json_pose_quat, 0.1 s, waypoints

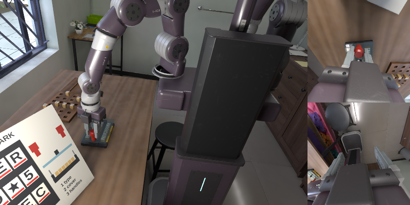R 306 -167 279, 0 0 -100, 0 -100 0, 94. L -111 456 78, 1 0 -100, 26 97 0, 29. Base. Camera -739 223 661, 84 1 -54, 8 -99 10
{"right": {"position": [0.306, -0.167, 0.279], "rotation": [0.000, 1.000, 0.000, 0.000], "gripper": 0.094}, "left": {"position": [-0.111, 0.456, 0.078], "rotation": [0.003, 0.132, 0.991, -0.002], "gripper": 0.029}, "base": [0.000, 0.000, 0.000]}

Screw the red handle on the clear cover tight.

{"left": {"position": [-0.112, 0.457, 0.079], "rotation": [0.000, 0.457, 0.890, 0.001], "gripper": 0.023}}
